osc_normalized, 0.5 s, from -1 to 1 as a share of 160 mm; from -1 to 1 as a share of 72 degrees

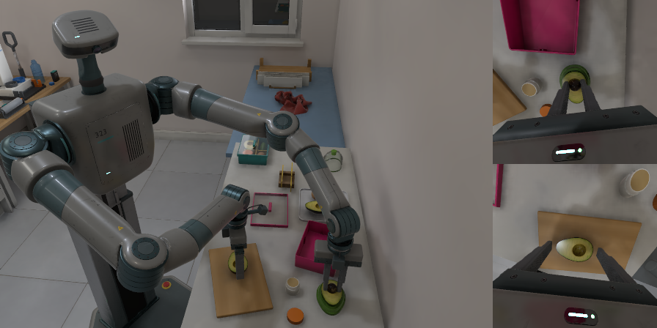R 482 101 49, 0 0 -100, 70 -72 0, 114. L 775 188 47, 0 0 -100, 89 46 0, 29. Base. Camera 1018 -550 989, -50 66 -56, 80 59 -2

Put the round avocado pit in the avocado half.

[-0.002, -0.002, -0.007, 0.000, 0.000, 0.000, -0.33, 0.000, 0.000, 0.002, 0.000, 0.000, 0.000, 0.31, 0.000, 0.000, 0.000]
